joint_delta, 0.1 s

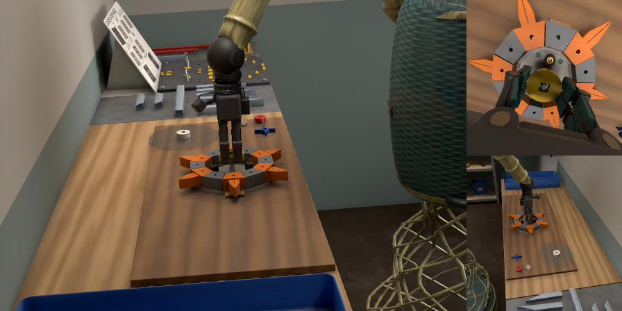R joints 151 -12 33 112 -11 -37 37, 588 120 85, 1 1 -100, 10 -99 -1, 58. Torso joints 554. Camera 440 1735 704, 8 -93 -36, -100 -6 -6

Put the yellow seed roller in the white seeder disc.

R493495496503499513501490
